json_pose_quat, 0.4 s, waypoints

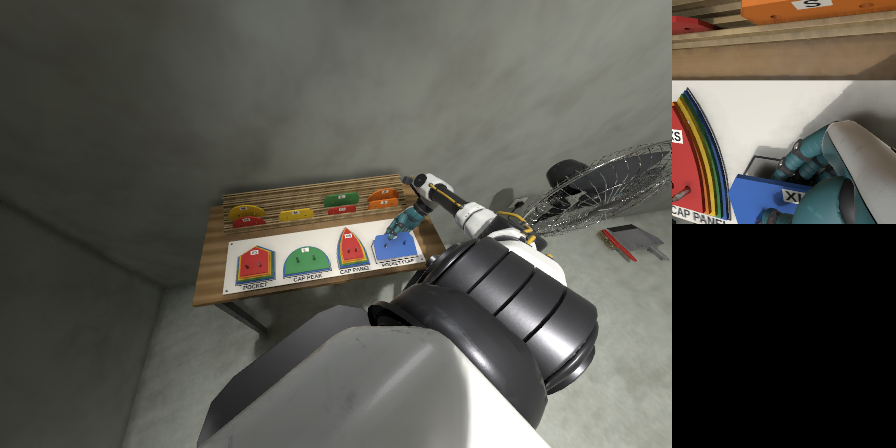R 273 -458 39, -20 92 -34, 45 -22 -86, 17, tips 15 30 124, 21 64 125, 4 60 124, -12 57 120, -27 61 109. Base. Head -37 55. Camera 47 -47 728, 46 -35 -82, -60 -80 0
{"arm": {"position": [0.273, -0.458, 0.039], "rotation": [0.572, -0.779, -0.251, -0.056], "gripper": 0.017, "thumb": [0.015, 0.030, 0.124], "index": [0.021, 0.064, 0.125], "middle": [0.004, 0.060, 0.124], "ring": [-0.012, 0.057, 0.120], "little": [-0.027, 0.061, 0.109]}, "base": [0.000, 0.000, 0.000], "head": [-0.645, 0.953]}

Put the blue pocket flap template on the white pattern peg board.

{"arm": {"position": [0.281, -0.462, 0.037], "rotation": [0.575, -0.777, -0.250, -0.057], "gripper": 0.021, "index": [0.021, 0.064, 0.126], "middle": [0.004, 0.069, 0.125], "ring": [-0.013, 0.070, 0.121], "little": [-0.028, 0.066, 0.109]}}
